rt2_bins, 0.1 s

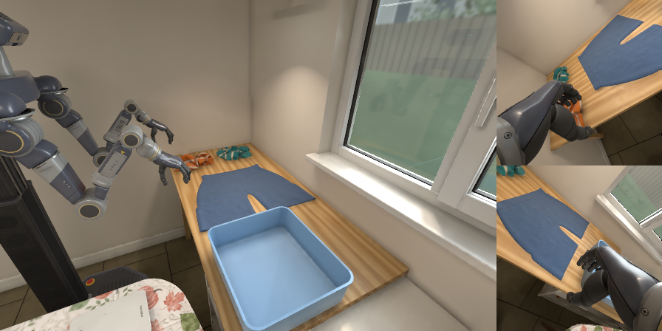R 493 -220 1067, 0 0 -100, 100 1 0, 60, tips 15 9 124, 21 85 126, 4 84 125, -12 85 122, -27 87 109. L 490 218 1067, 0 0 -100, -100 -1 0, 60, tips 15 -10 125, 21 -85 125, 4 -84 125, -12 -85 122, -27 -87 109. Base. Camera 441 -1055 1542, 36 81 -46, 91 -41 0

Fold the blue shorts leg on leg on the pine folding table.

0 128 128 128 128 128 128 95 128 128 128 128 128 128 128 128 128 128 128 128 128 128 128 128 128 128 128 128 128 96 128 128 128 128 128 128 128 128 128 128 128 128 128 128 128 128 128 128
